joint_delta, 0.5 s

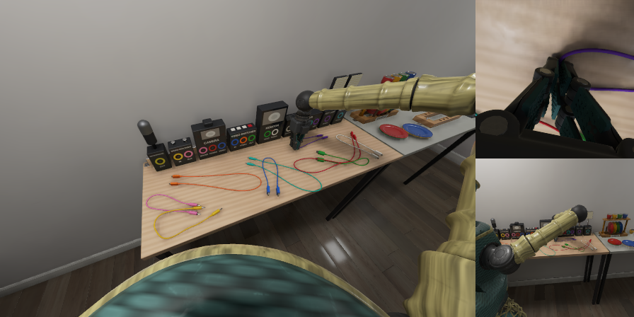R joints 116 38 49 94 -66 -71 23, 787 -243 863, -10 -2 -99, 33 -94 -1, 5. Torso joints 561. Base. Head 5 46. Camera 131 6 1411, 70 6 -72, 8 -100 0

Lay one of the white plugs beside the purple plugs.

R505500500500503497499508 B500500500
